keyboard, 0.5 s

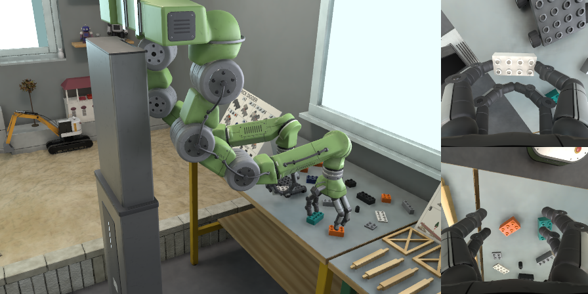R 352 719 1096, 0 100 0, -65 0 76, 86, tips 18 -51 147, 18 51 147, -18 51 147, -18 -51 147. L 238 739 1295, 1 100 0, 100 -1 5, 57, tips 18 36 146, 18 -37 146, -18 -5 140, -18 5 140. Base. Camera 798, 1 40 92, 100 -2 0

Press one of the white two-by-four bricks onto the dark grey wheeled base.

R> s1 x1 L> d67 r2 w53 q23 x15
